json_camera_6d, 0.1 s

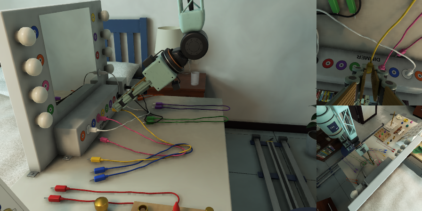R -137 -6 945, -74 55 39, -18 40 -90, 12. Camera 479, -2 -91 -41
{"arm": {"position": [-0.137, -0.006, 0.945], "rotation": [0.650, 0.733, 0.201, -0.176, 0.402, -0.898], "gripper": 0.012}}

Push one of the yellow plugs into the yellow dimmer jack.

{"arm": {"position": [-0.146, 0.007, 0.955], "rotation": [0.649, 0.734, 0.201, -0.180, 0.405, -0.896], "gripper": 0.000}}
